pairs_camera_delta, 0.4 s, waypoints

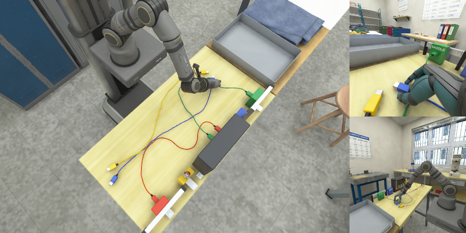R 189 -178 1006, 10 -30 95, 98 17 -5, 14, tips 13 20 104, 13 58 105, 6 36 62. Base. Camera 1695, 2 -37 -93

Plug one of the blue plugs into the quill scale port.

position x=+0 y=+0 z=+0 grip=-8 thumb thumb_x=-1 thumb_y=+5 thumb_z=+0 index index_x=+0 index_y=-7 index_z=+0 middle middle_x=+0 middle_y=+0 middle_z=+0 | base forward=+0 left=+0 turn_left=+0.0
